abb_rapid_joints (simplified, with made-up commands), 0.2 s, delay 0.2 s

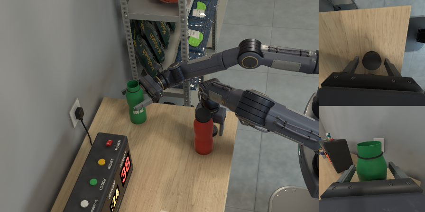R joints -6 85 -24 30 109 45 64, 841 -11 126, 70 71 -11, 71 -70 0, 100. L joints -7 62 26 80 -49 61 135, 520 1 15, 0 0 -100, -99 15 0, 76. Torso joints 539. Camera 353 1129 1305, 22 -67 -71, -97 -23 -8
T_ROB_R: MoveAbsJ [-6.3,84.5,-24.0,30.3,109.3,45.0,63.5], v10, fine, tool0;
T_ROB_R: g_MoveTo 100.0;
T_ROB_L: MoveAbsJ [-6.8,62.1,26.2,79.7,-49.2,61.0,135.0], v10, fine, tool0;
T_ROB_L: g_MoveTo 76.0;
Set_torso [539.5];

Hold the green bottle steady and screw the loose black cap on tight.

T_ROB_R: MoveAbsJ [-6.2,84.8,-24.0,29.7,109.2,44.9,63.7], v20, fine, tool0;
T_ROB_R: g_MoveTo 60.0;
T_ROB_L: MoveAbsJ [-6.8,62.2,26.1,79.7,-49.3,60.8,135.1], v10, fine, tool0;
T_ROB_L: g_MoveTo 36.0;
